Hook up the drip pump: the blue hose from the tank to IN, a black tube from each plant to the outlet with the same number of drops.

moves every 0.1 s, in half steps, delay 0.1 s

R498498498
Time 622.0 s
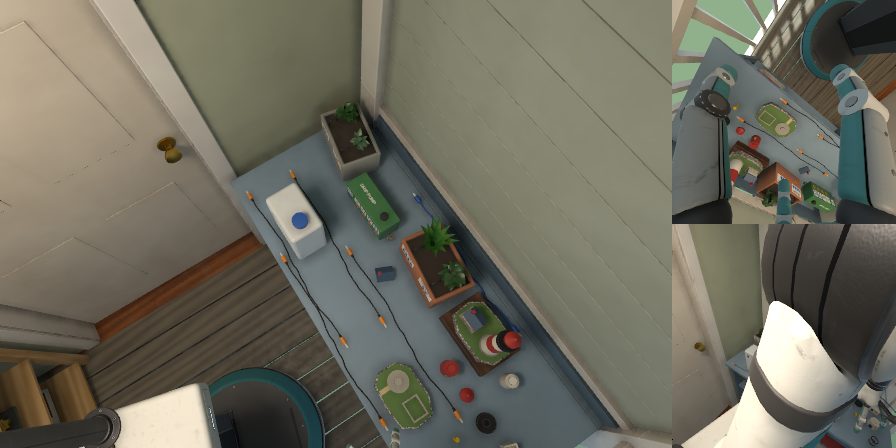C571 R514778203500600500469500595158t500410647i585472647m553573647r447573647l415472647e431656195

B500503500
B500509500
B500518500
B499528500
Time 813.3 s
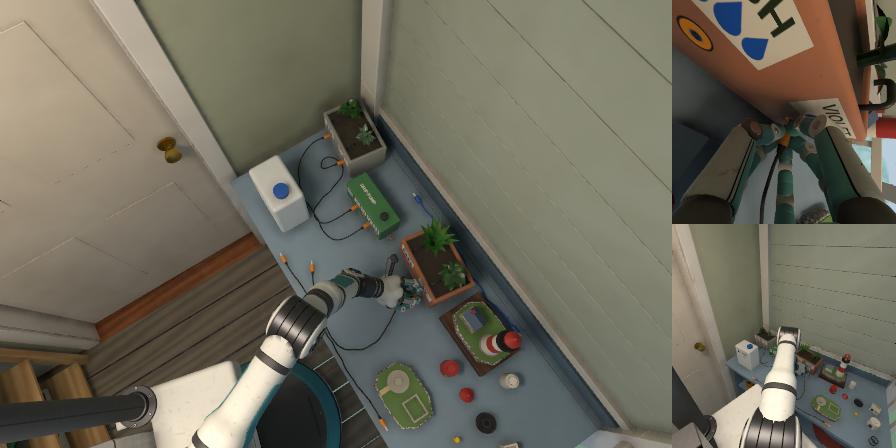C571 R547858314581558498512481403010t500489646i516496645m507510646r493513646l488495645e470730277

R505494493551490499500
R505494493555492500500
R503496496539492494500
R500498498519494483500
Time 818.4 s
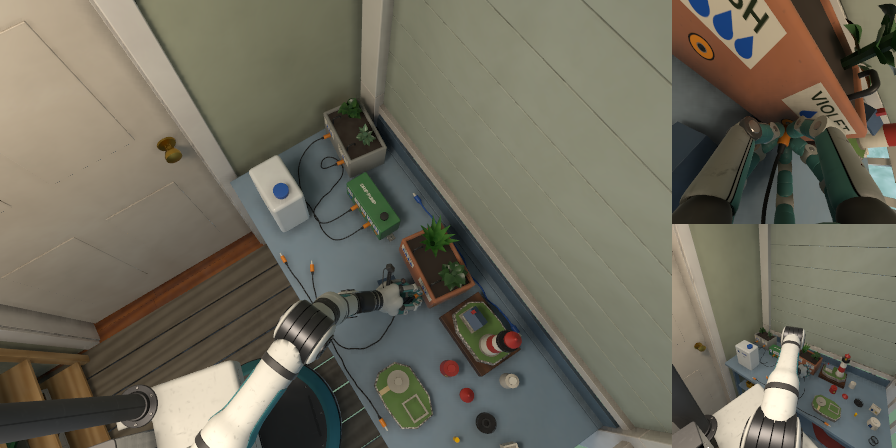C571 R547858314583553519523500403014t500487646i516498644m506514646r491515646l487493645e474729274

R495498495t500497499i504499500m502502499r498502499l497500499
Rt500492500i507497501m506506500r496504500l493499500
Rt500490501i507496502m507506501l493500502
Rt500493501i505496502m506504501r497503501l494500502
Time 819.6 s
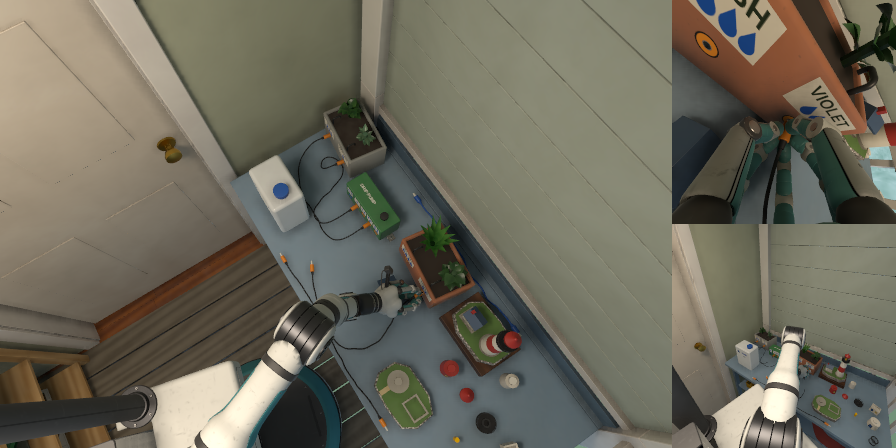C571 R546858314583553520523501403013t500486647i515495648m508512648r491512647l486496648e474729274

Rt500501499i496501498m498496498r502498498l504501498
Rt500508495i485505491m491487491r509488492l515505491
Rt500516489i475508483m484478482r515479483l525508482
Rt500521486i470510477m481474476r518475478l531510476
Rt500520486l530510477
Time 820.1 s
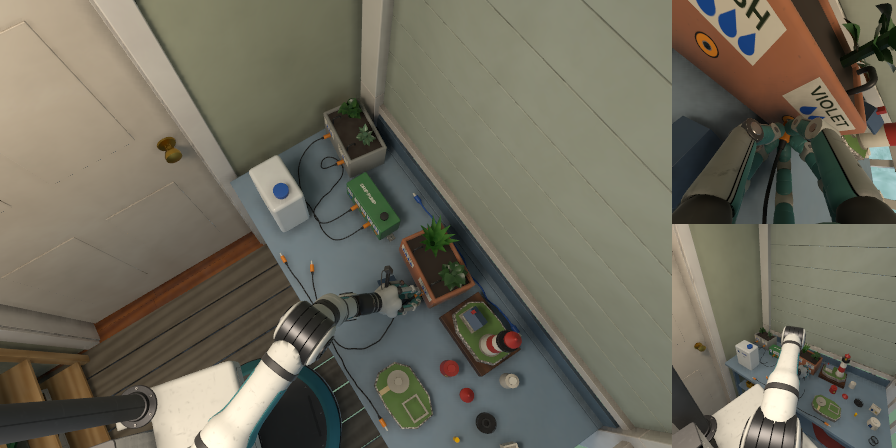C571 R546858314583553520523501403009t500488646i514495647m508510647r492511646l488496647e474728274

hold
Rt500519487i471510479l529510478
Ri472510479
hold
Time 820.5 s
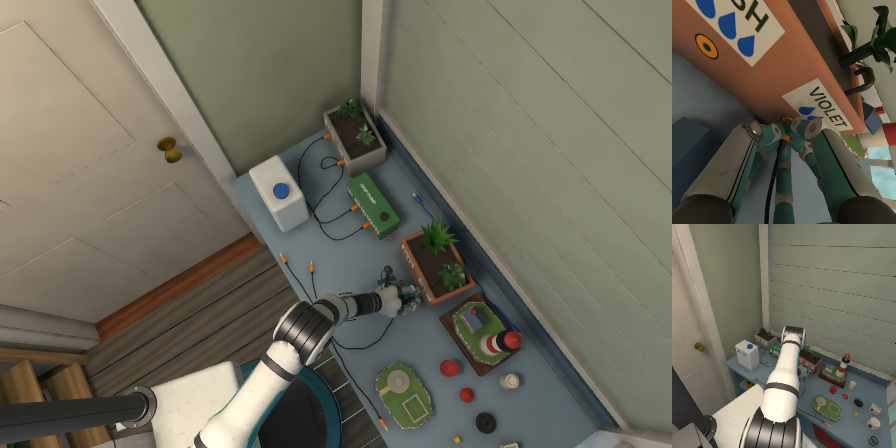C571 R546857314583552520523501403008t500489646i513495646m508510647r492510646l489496647e474728274

R500502498503502494500
R502506500509508483500
R504508503509508483500
R510508503505504491500
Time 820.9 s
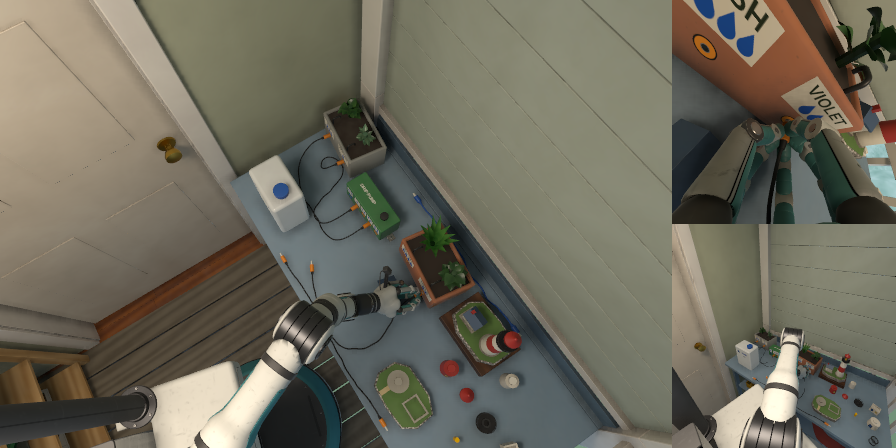C571 R546858314587545519520503402008t500489646i513495646m508510647r492510646l489496647e473734276

R512506502514502502500
R514504502532500515500
hold
R514504502486500496500
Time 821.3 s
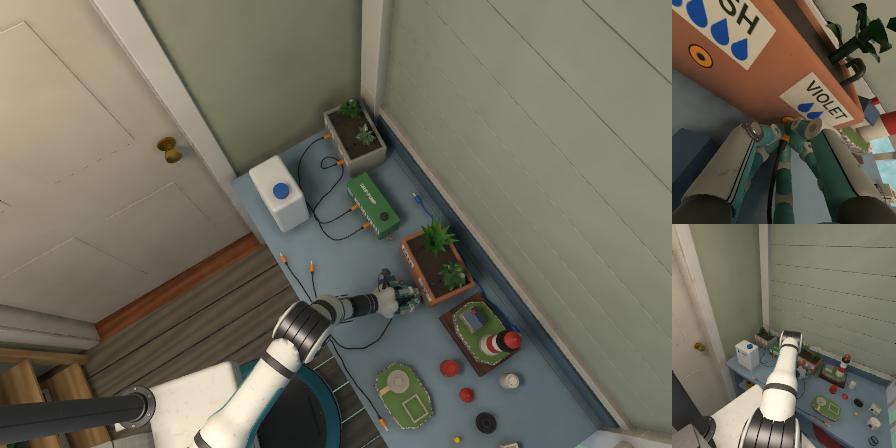C571 R547858314586544525519518403008t500489646i513496646m507510647r492511646l488496647e475734274

R511506506458500484500
R511506506449502478500
R514506504450502481500
R514506502458500484500
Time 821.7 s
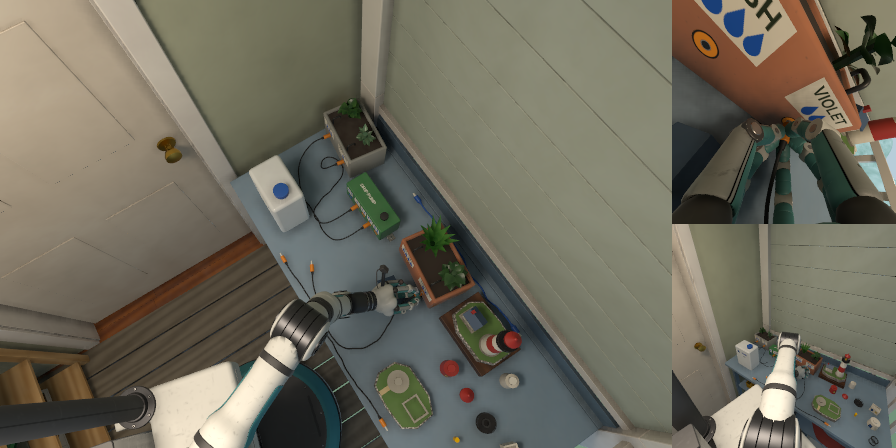C571 R547858314592538513519487403008t500489645i513497646m506511647r491510646l489495647e470740278

R514506500484500496500
R516504498521500511500
R516502498544500520500
R518502499553500526500
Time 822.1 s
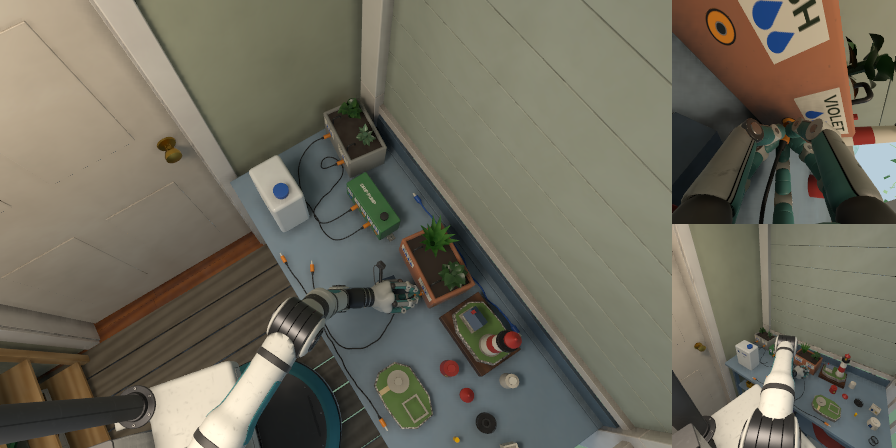C571 R547858315592538513519486403008t500489645i513497646m506511647r491510646l489495647e471738277

R516504500545500523500
R516504500526502514500
R516506502500502502500
R516506504471500490500
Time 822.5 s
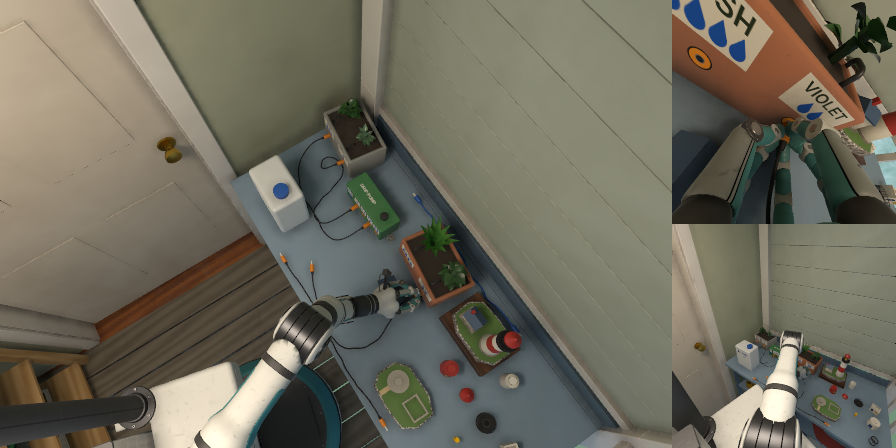C571 R547858314587543523519513403008t500489645i513497646m506511647r491510646l489495647e474735275

R518506505454500483500
R518508505448502480500
R518506503460502484500
R518506503486500496500
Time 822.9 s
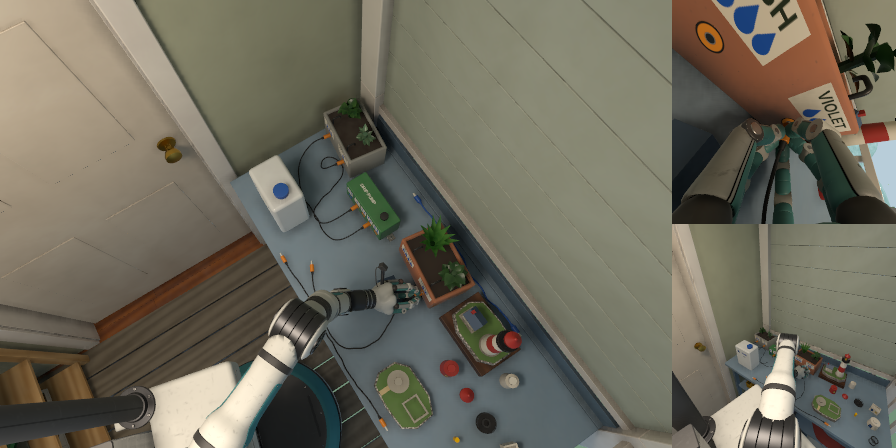C571 R547858315592537511519483403008t500490645i513497646m506511647r490510646l489495647e470740278

R518504501502500502500
hold
R516504500
R514502498
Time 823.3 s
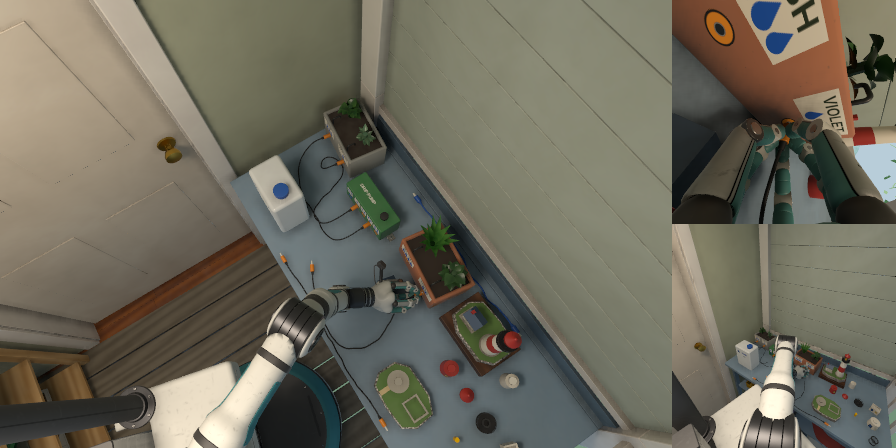C571 R547858315593536509518477404008t500490645i513498646m505511647r490510646l489495647e469741278

R512502498
hold
hold
R508498497499498506500
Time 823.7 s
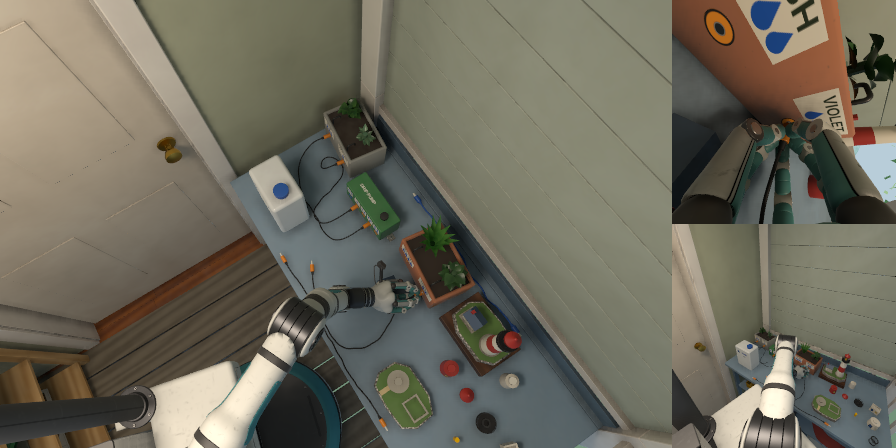C571 R547858315593536509518477404008t500490645i513498646m505511647r490510646l489495647e469741278

R507496497497494508500
R510500499497494506500
R514504500503498505500
R516504500523500511500
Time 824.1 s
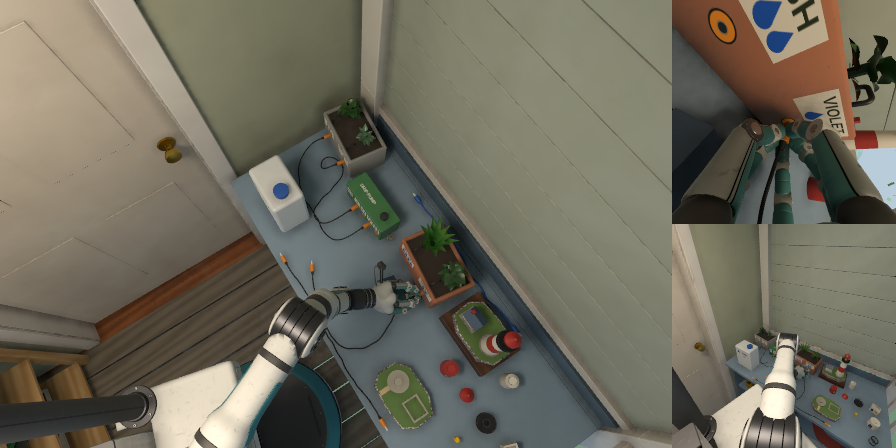C571 R547858315591539512523477405008t500490645i513498646m505511647r490510646l489495647e470738277

R516504500542500520500
R516504500549500523500
R516504500547500523500
hold
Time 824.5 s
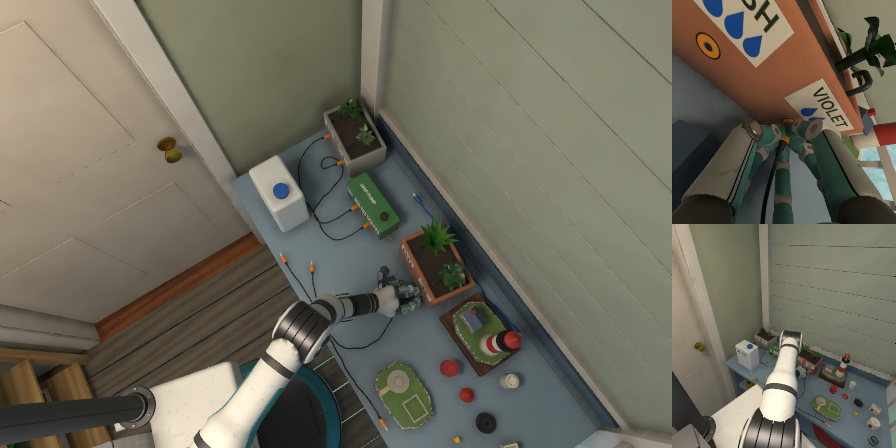C571 R547858314586545525524508403008t500490645i513497646m506511647r491510646l489495647e475733273

R516506504498500502500
R515506506473500490500
R515506506458500484500
R515508506450500481500
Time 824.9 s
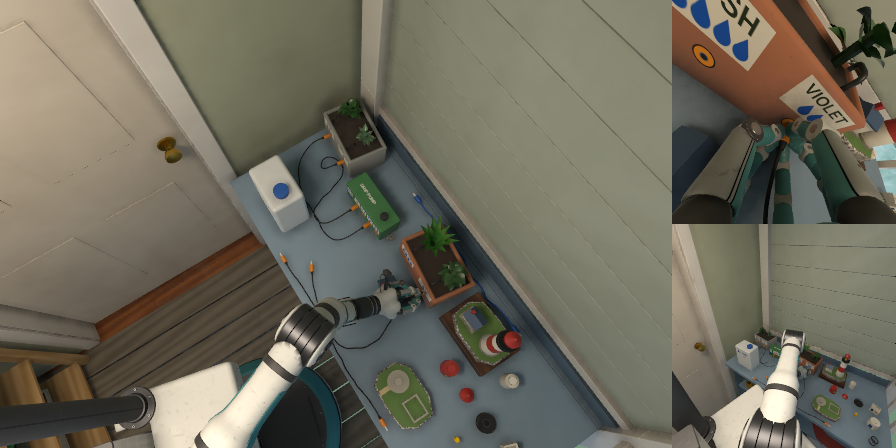C571 R547858315587544522524502403008t500490645i513498646m506511647r490510646l489495647e473735275

R515508506452502481500
R516506502479502493500
R516504500511500508500
R518504499534500517500
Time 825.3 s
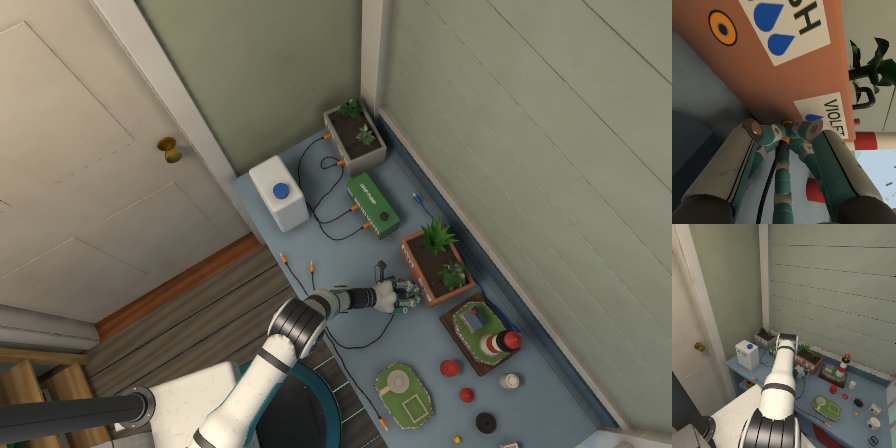C571 R547858315591540512522478405008t500490645i513498646m505511647r490510646l489495647e471738277

R518504501547500521500
R518504501551500524500
R516504500545500523500
R516506502515500508500
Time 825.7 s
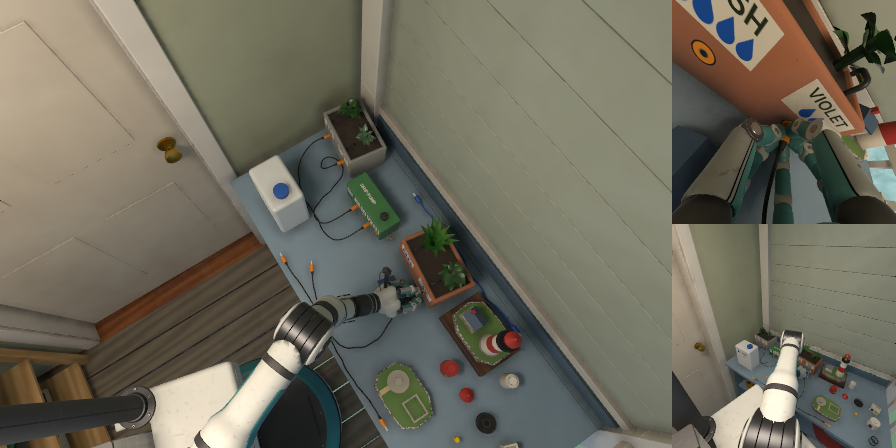C571 R548858315585546527523514404008t500490645i513497646m506511647r491510646l489495647e476732273

R516508504483500493500
R513508506479500493500
R514506504
R512506502
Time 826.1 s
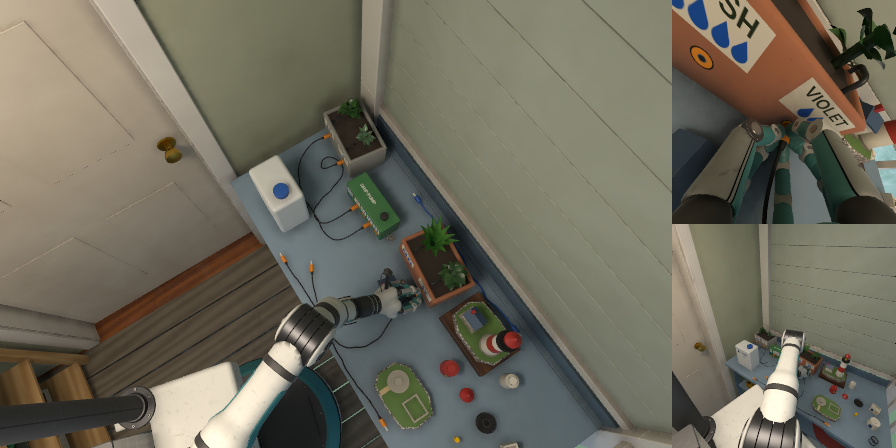C571 R548858315586545524523508403008t500490645i513498646m506511647r490510646l489495647e475733274

R510504499
hold
hold
R502500498t500516490i475506483m486477481r517480482l525510481
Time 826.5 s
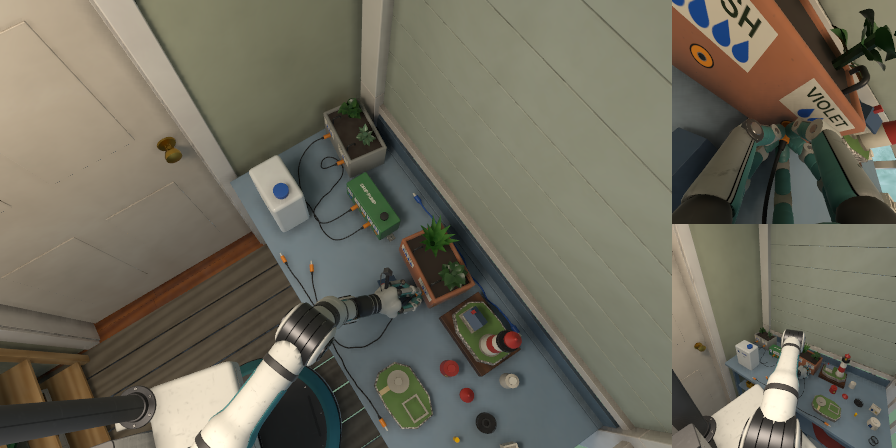C571 R548858315586545524523508403008t500489645i513498646m506511647r490510646l489495647e475733274

R497498495502500500500t500514491i478506485m487479484r515482485l523509484
R498498498t500513492i480505487m488481485r514484486l521508485
R500498498t500509494i485504491m491486490r510488491l515506490
Rt500503498i495501497m497495497r504496497l506502497
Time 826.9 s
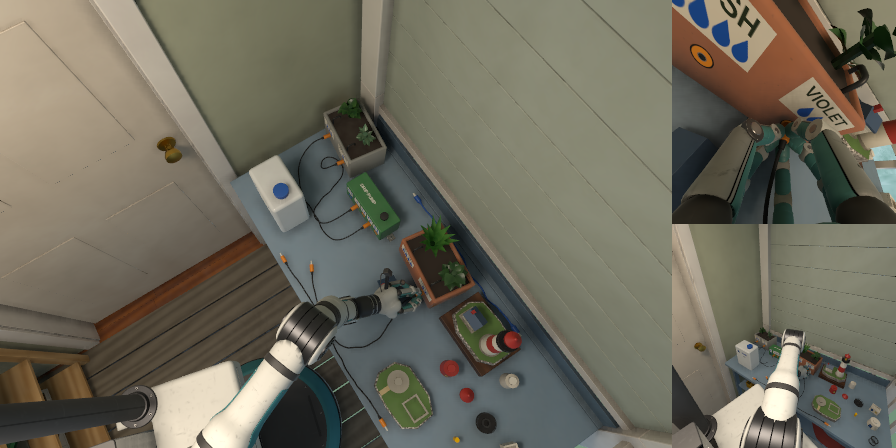C571 R548858315586545525523509403009t500489646i513497646m506511647r491510646l489495647e475733274

Rt500500499i501500500m500500499r499500500l500501500
Rt500500499m500501500l499500500
Rt500499500i501500500r500501500
Ri501500500m500500499r500500499
R500498498t500497500i503499499m501502499r499502499l498499499
Rt500493500i507497500m505506499r497506499l492498499
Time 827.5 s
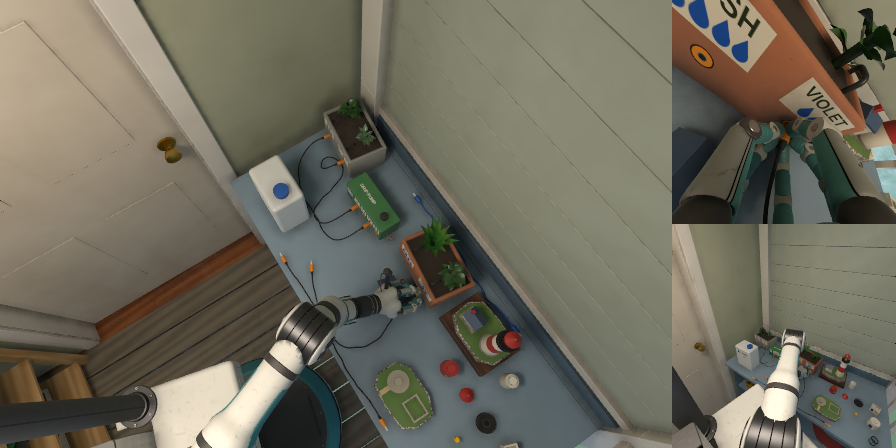C571 R548858315586545525523509403013t500487646i515497646m507513647r489512646l487494647e475733274

Rt500490500i510496500m507508499r495509500l489498499
Rt500493501i506497501m506505500r497507501l492499500
Rr499503501
Ri500499501m501500501l500500501
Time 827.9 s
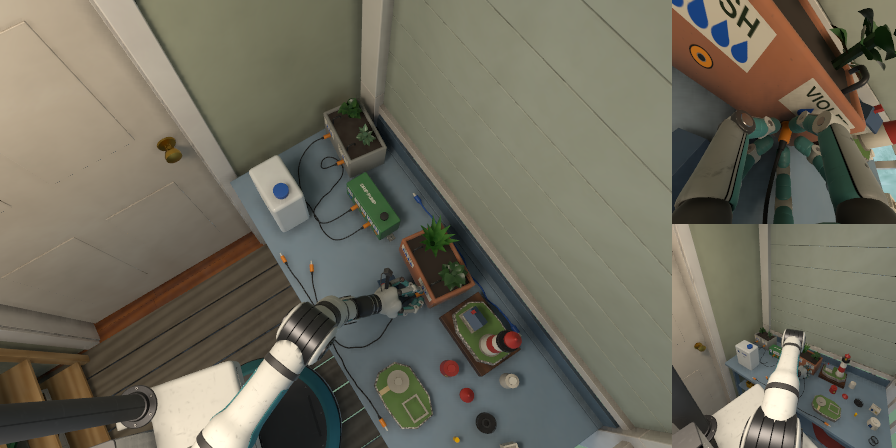C571 R548858315586545525523509403031t500477646i523493646m514519646r485519646l478492646e475733274

hold
R493494495
R485490494t500498500i501500500r500501500l499500500
R475484492m501500500
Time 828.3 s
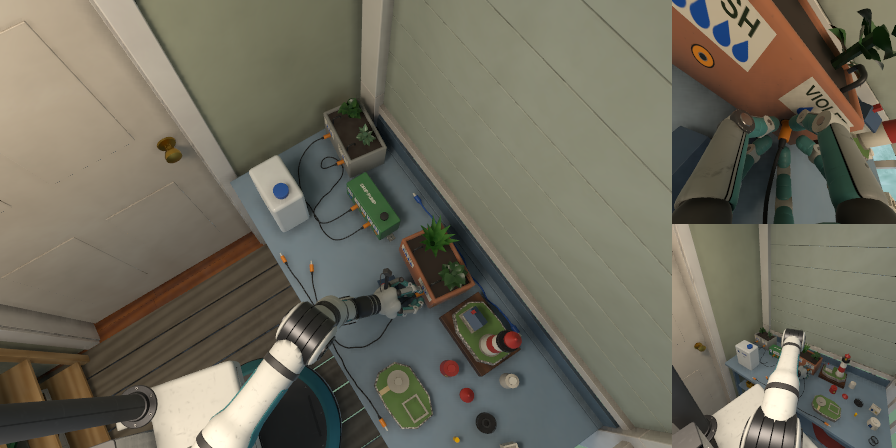C571 R546857314586545525523509403031t500477647i522493647m514519647r486519647l478492647e474731274

R467482489m501501500
R462478486t500498500i502499500m501502500r499501500l498500500
R460478486t500499500i501499500r499501500
R473486490
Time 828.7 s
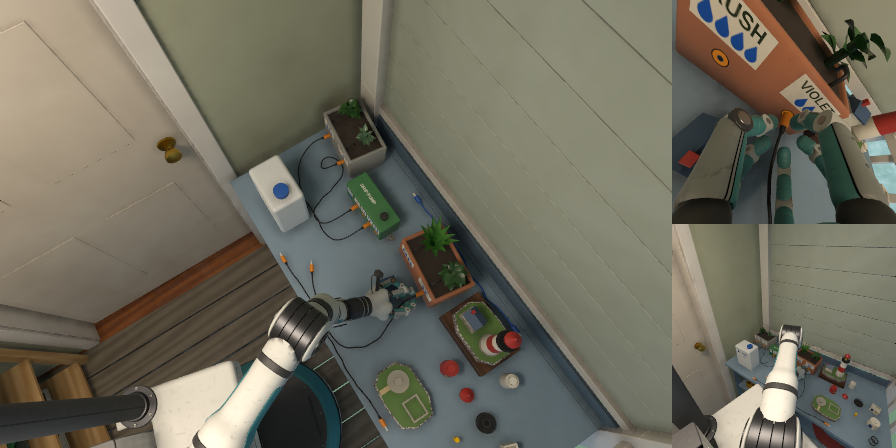C571 R538853312586545525523509403034t500474647i524492647m515520647r485520647l476492647e471726276

hold
hold
R500498498
R498494498
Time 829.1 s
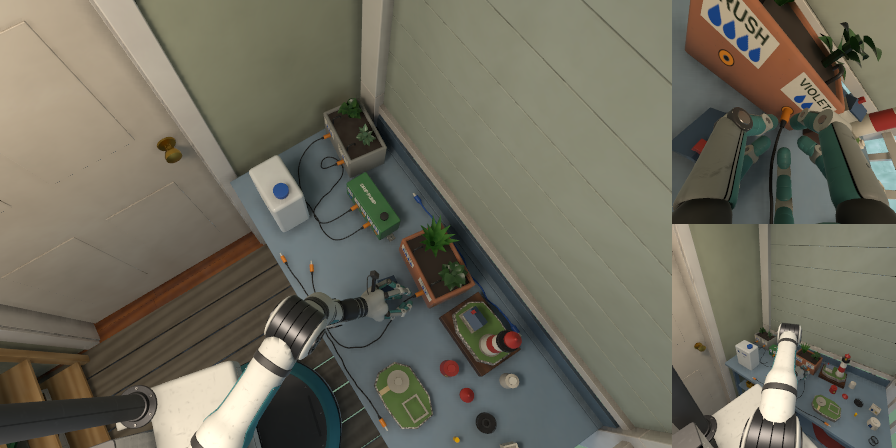C571 R537853312586545525523509403035t500474647i524492647m515521647r485521647l476492647e470725276

R488480498504504503500
R478466499509508505500
R471468502521522511500
R471480504534534515500
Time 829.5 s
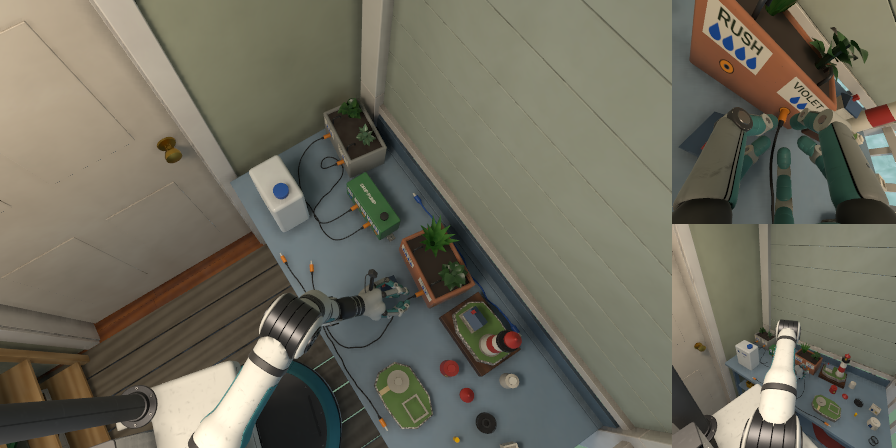C571 R534847312585547521515518403035t500474647i524492647m515521647r485521647l476492647e467719277

R468488510540542516500
R468490510542544518500
R466492511544544518500
R468492512544544517500
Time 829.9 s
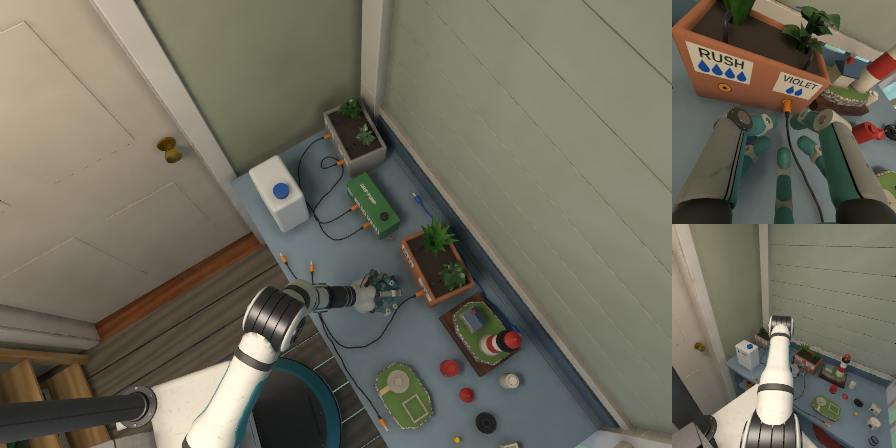C571 R527846314584554510480547414035t500474647i524492647m515521647r485521647l476492647e460715280

R468494510544546515500
R468498510542546514500
R470498510542546514500
R470496512542546514500
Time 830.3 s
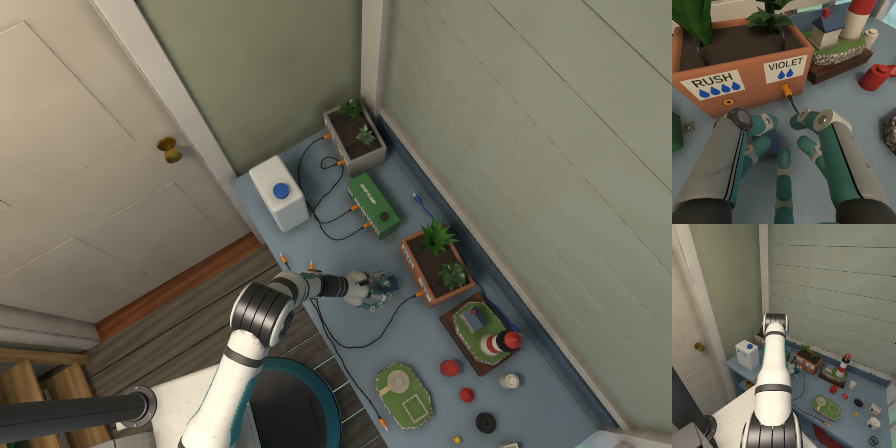C571 R520846317579561500449567446035t500474647i524492647m515521647r485521647l476492647e455713281

R470496510542546514500
R470496510540548514500
R473496508540548514500
R473496508541548512500
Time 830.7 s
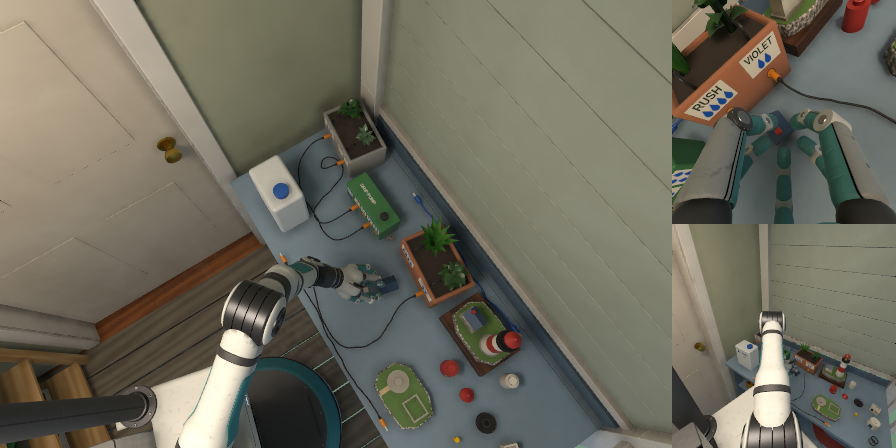C571 R513846319571570494430571491035t500474647i524492647m515521647r485521647l475492647e452710281

R473496508539550512500
R473496508536550513500
R472496510536550513500
R473496508536552513500
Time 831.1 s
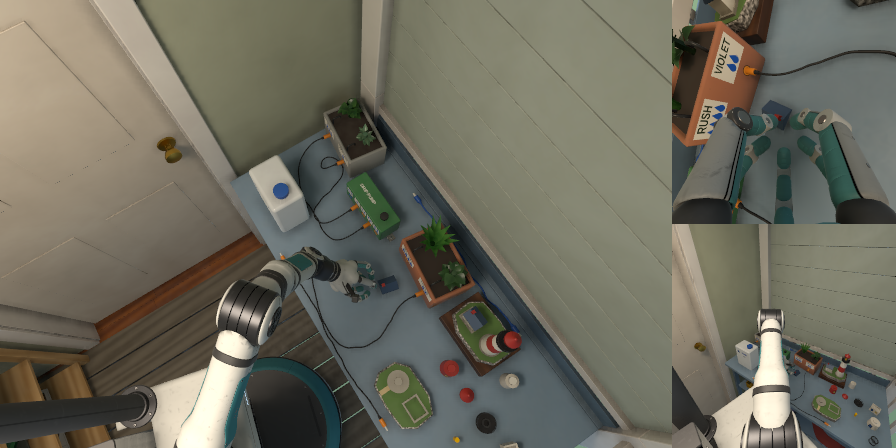C571 R507846322561578490430560538035t500474647i524492647m515521647r485521647l476492647e451708281

R473496508536552513500
R475498506535552511500
R475498508533554511500
R473496508532554513500
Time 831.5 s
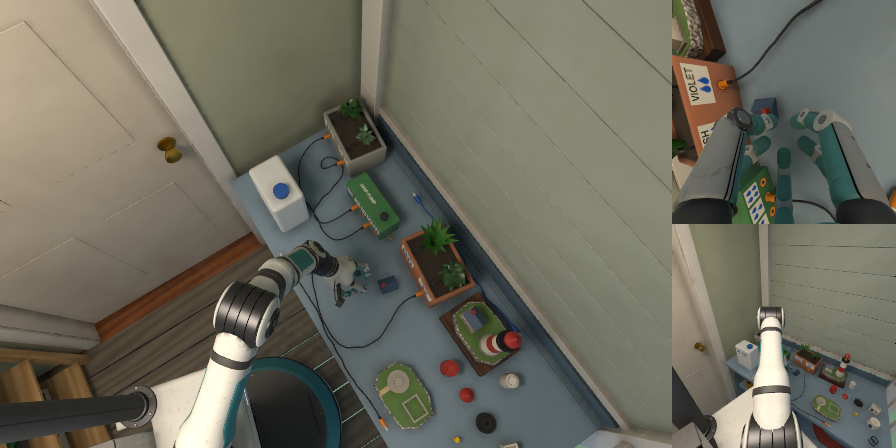C571 R501846324550586489450539577035t500474647i524492647m515521647r485521647l475492647e450705280

R473496508531554513500
R475496506528556514500
R475498506528556514500
R473498506529556512500
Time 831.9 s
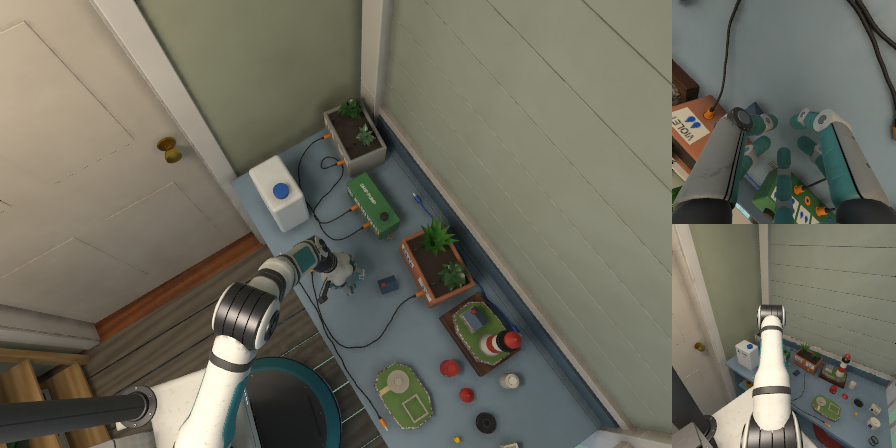C571 R495846326537593491485515598035t500474647i524492647m515521647r485521647l475492647e451703279

R473496506527556512500
R473496506524558514500
R475498506524558514500
R475498508522558513500
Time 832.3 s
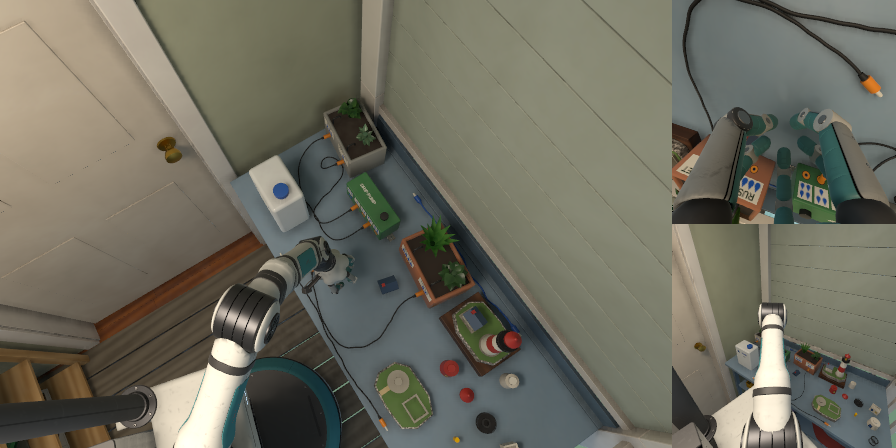C571 R489846329525597496529497596035t500474647i524492647m515521647r485521647l475492647e451701277

R473496508520560515500
R473496506520560515500
R473498506520558513500
R471498506518560515500
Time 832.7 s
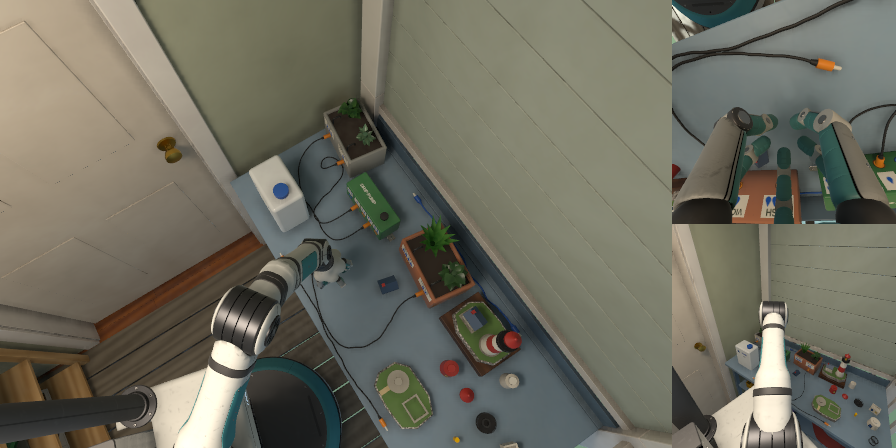C571 R483846331514599502569488572035t500474647i524492647m515521647r485521647l475492647e452699276

R471498508516560514500
R473500508514560514500
R473500506512560516500
R473500506510560518500
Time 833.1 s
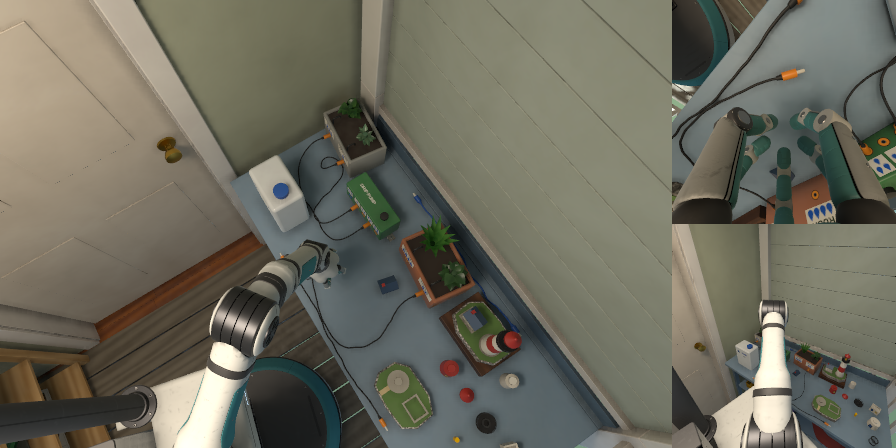C571 R477846333507599508592491537035t500474647i524492647m515521647r485521647l475492647e452698276

R473502508510560516500
R475504508510558514500
R477506505508550511500
R482510501507542509500
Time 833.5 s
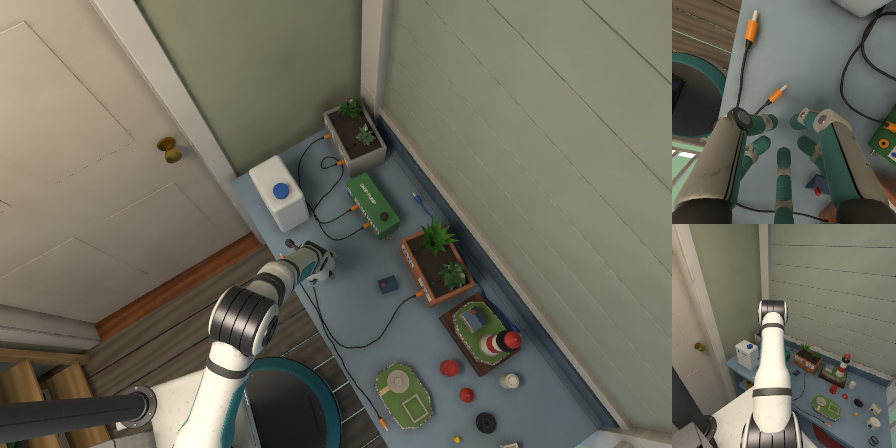C571 R471847336500599514599502489035t500474647i524492647m515521647r485521647l475492647e451699276

R486520500505526507500
R490526501502512502500
R494518499
hold
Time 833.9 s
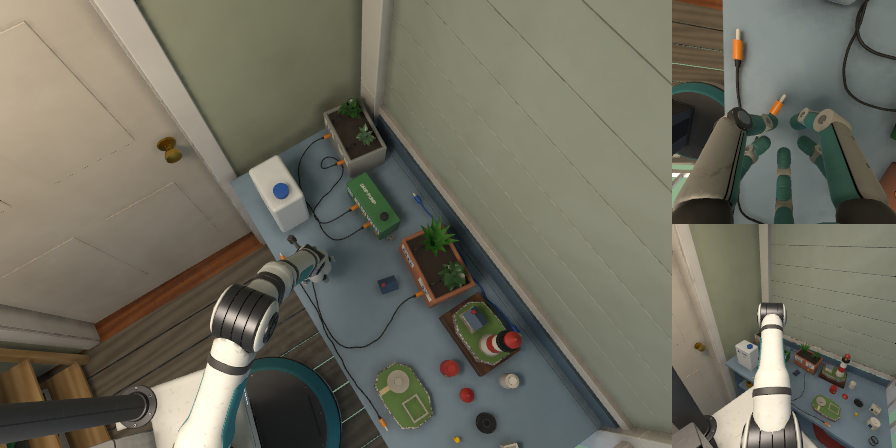C571 R469852336499599516597505476035t500474647i524492647m515521647r485521647l475492647e451702278

hold
hold
R483520504502498502500
R469544508
R475548504502498500500
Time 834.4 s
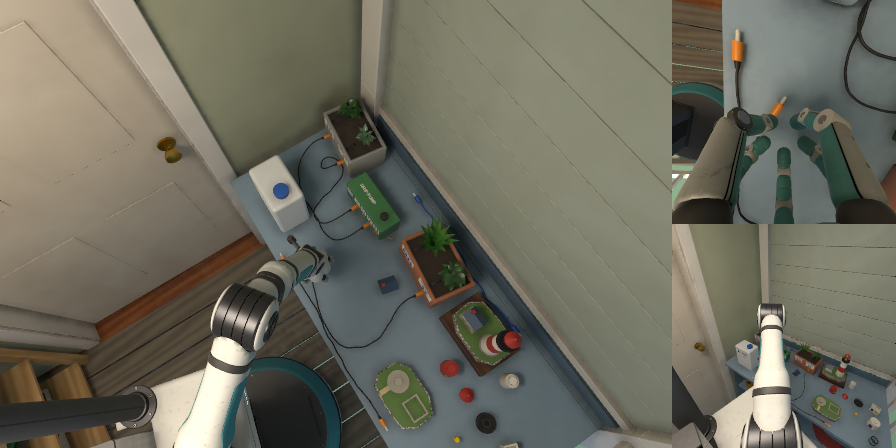C571 R467855337498599516597506477035t500474647i524492647m515521647r485521647l475492647e450706280

R490538501
R498526498
R499516496
R499510496
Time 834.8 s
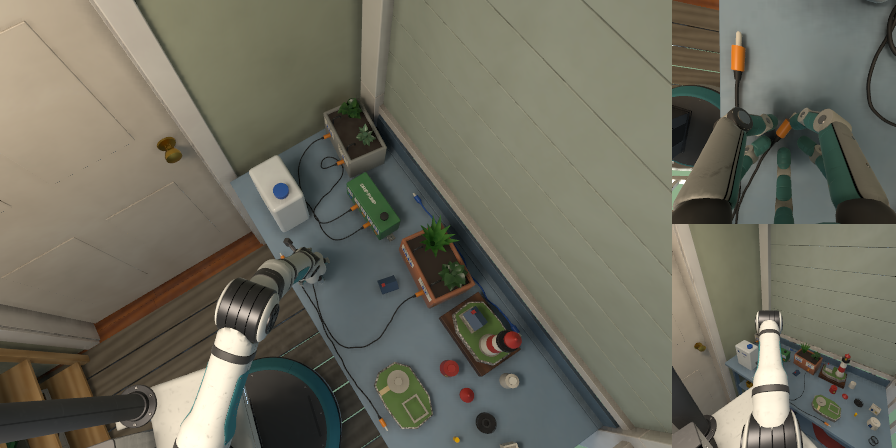C571 R465863338498599517597506477035t500474647i524492647m515521647r485521647l475492647e450711283

R500506498
R500504498
R499504496
R499504496
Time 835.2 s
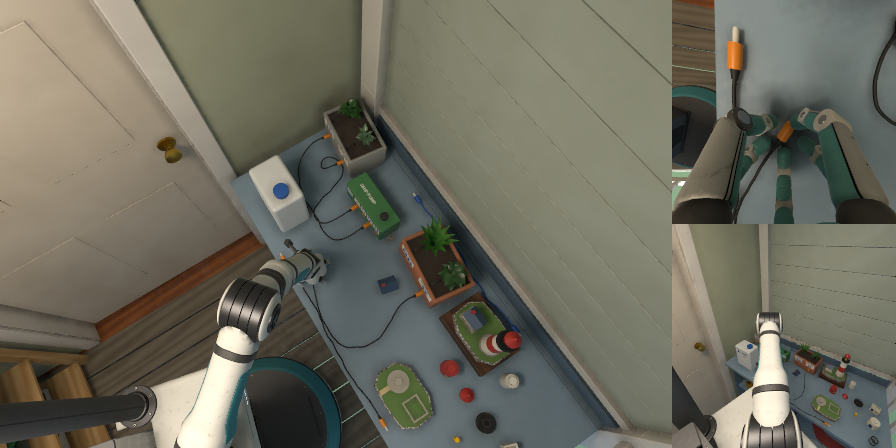C571 R465865338498599517597506477035t500474647i525492647m515521647r485521647l476492647e450712283

R499504496
R499504496
hold
hold
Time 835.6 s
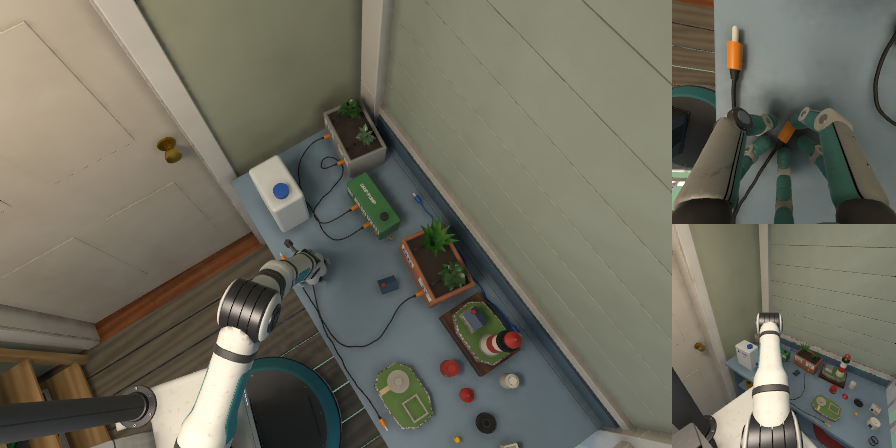C571 R465865338498598517597506477035t500474647i525492647m515521647r485520646l476492647e450713283

Rl499499500
hold
Rt500503500m498497499r501499500l502500500
Rt500505500m497495500r502497501l504501501
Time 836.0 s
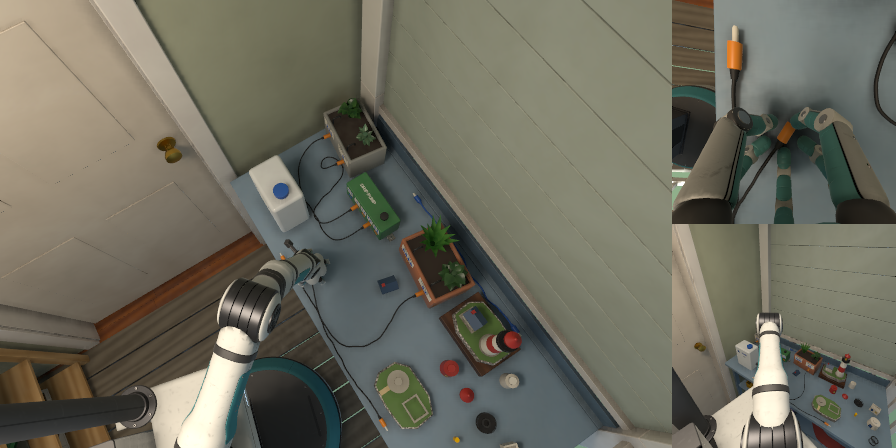C571 R465865338498599517597506477035t500474647i525492647m515521647r486520646l476492646e450713283

Rt500505500
Rt500505500m497496500r502497501l504502501
Rt500505500m496495500r503496500l505502500
Rt500505500m496495500r503496500l505502500
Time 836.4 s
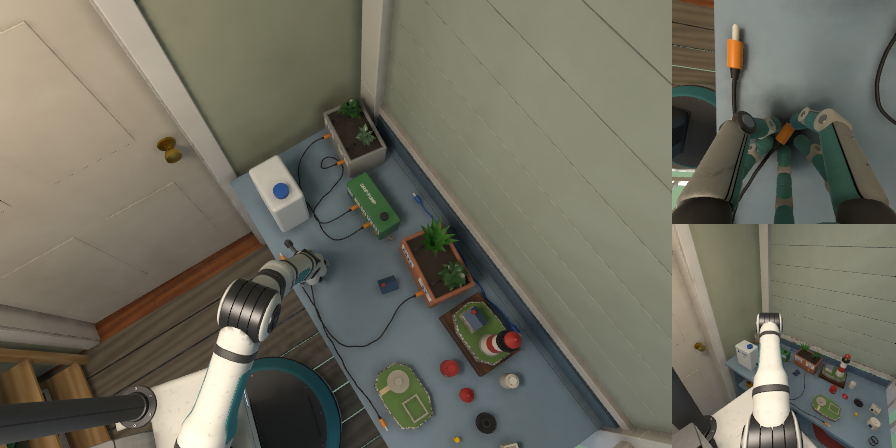C571 R465865338498599517597506477024t500480647i525492647m512516647r488517647l481493647e450713283

Rt500505500m497495500r503496500l505502500
Rt500505500m496495499r502496500l505502500
Rt500505500m496495499r501498500l499500500
Rt500501499i498501499m498498498l501501499
